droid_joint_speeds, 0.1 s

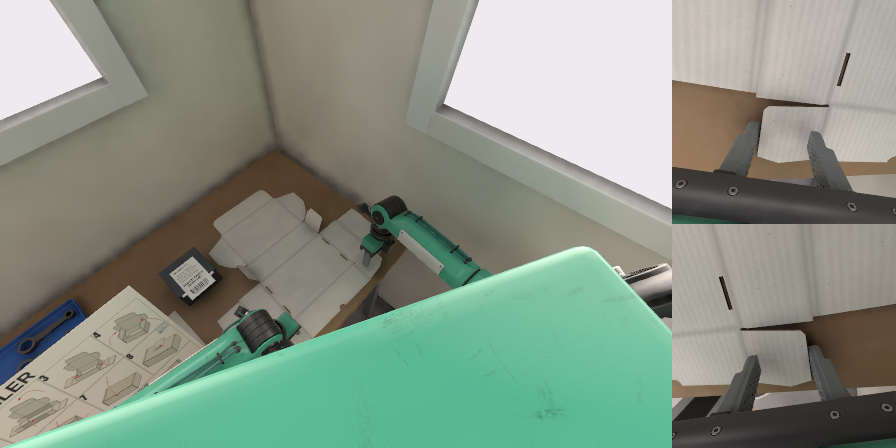R joints 9 25 -23 87 36 -88 -8, 479 -264 828, -9 16 -98, 44 -88 -18, 50. L joints 15 28 -71 106 21 -73 96, 325 44 826, 9 -17 -98, 44 -88 19, 50. Torso joints 876. Base. Camera 120 -23 1654, 52 -18 -84, -32 -95 0

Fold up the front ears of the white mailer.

[-0.04, -0.03, 0.07, 0.31, 0.18, -0.29, 0.14, 0.55, 0.14, -0.07, 0.00, 0.17, 0.08, -0.08, 0.08, 0.55, -0.004, 0.000, 0.000, 0.00]
